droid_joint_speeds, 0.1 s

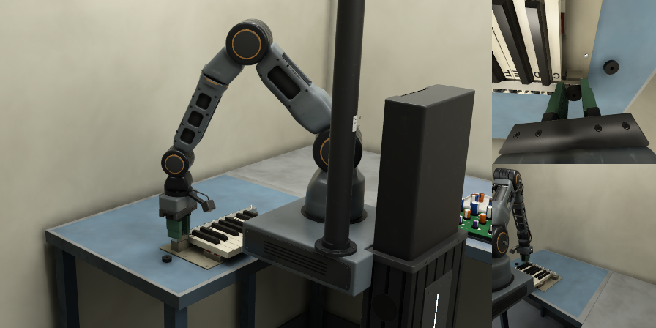R joints -32 36 120 -1 24 19, 385 205 55, 1 0 -100, -24 97 0, 24. Torso joints 589. Base. Camera -786 1279 735, 63 -71 -30, -75 -67 2

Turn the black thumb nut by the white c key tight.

[-0.04, 0.01, -0.02, -0.18, 0.04, 2.44, 0.81, 0.000, 0.000, 0.000, 0.00]
